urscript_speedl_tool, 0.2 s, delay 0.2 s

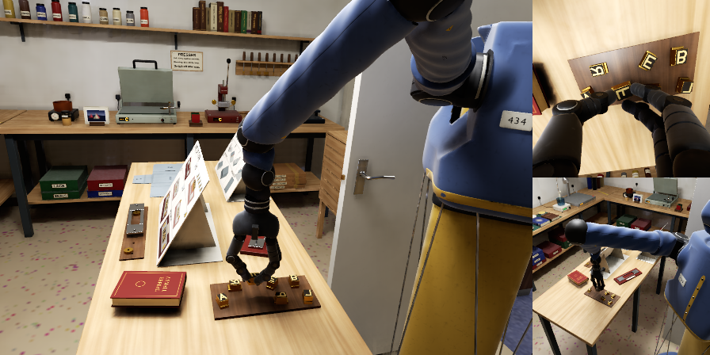R -1 542 757, 0 100 -4, 100 -1 -3, 14, tips 0 -19 176, 15 24 179, -15 12 175. Base. Camera 624, 2 35 94, 100 -6 0

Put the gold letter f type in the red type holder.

speedl(in_tool([0.108, 0.015, -0.045, 0.41, -0.32, -0.88]), a=5)
rq_move(254)
set_thumb([0.000, 0.000, 0.000])
set_index([0.000, 0.000, 0.000])
set_middle([0.000, 0.000, 0.000])
set_base([0.000, 0.000, 0.00])
